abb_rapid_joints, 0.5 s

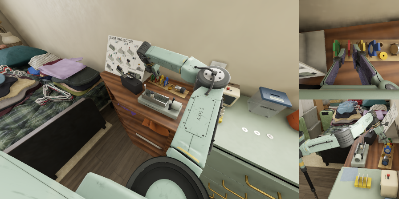R joints 18 106 -92 84 -105 86 85, 865 203 903, 49 -16 -86, -31 -95 0, 20. Torso joints 591. Camera 231 27 1321, 65 24 -72, 34 -94 0
MoveAbsJ [17.9,105.9,-92.0,84.0,-104.8,86.4,85.0], vmax, fine, tool0;
g_MoveTo 19.8;
Set_torso [590.5];

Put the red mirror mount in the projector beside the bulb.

MoveAbsJ [17.9,105.2,-92.7,84.3,-105.3,85.9,85.7], vmax, fine, tool0;
g_MoveTo 0.0;
